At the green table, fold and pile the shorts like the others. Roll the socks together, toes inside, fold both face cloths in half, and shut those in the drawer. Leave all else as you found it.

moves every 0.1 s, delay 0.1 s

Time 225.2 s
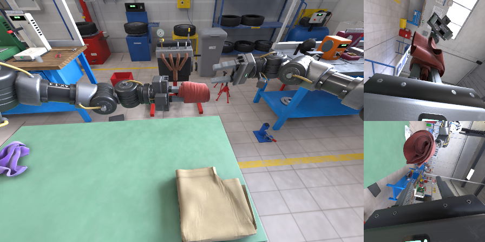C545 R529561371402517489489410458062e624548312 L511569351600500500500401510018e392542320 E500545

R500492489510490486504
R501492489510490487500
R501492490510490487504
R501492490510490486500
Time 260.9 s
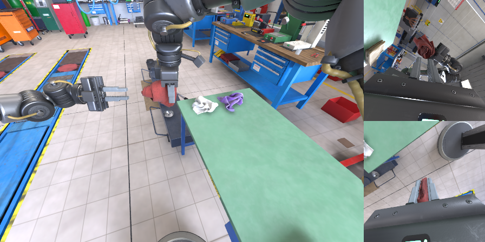C545 R492576352500600500500500400015e538495307 L455569352600500501500407537017e357546288 E500545

B522502574
B520502566
B518501558
B516501547
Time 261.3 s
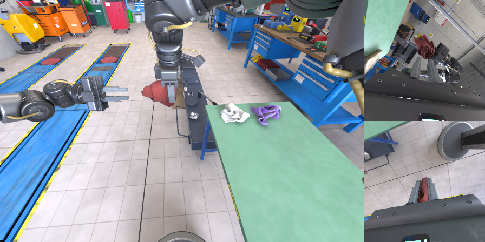C545 R492576352500600500500500400015e538495307 L455569352600500501500407537017e358546290 E500545

B512501537
L503499500 B508501526
R503499499 B504500512
L503499498 B505500502
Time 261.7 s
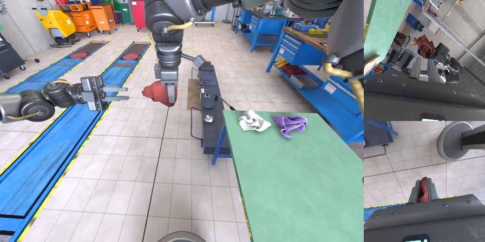C545 R492576352500600500500500400015e540495305 L455569352600500501500407537017e360546291 E500545

B512500499
B524500499
B536500500
L499503507 B547500500
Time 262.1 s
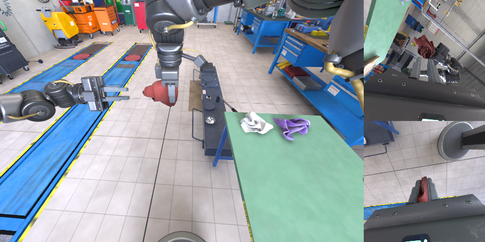C545 R493575353499600501500501400015e540495309 L455568352600500501500407537017e359546296 E500545

B555500501
B562500501
B566501501
R501500500 B566501500
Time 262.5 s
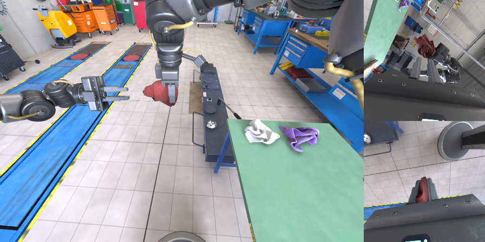C545 R493576352500600500500500400015e540495309 L455569352600500501500407537017e359546295 E500545

B565500499
B562500498
B556500500
B548500500
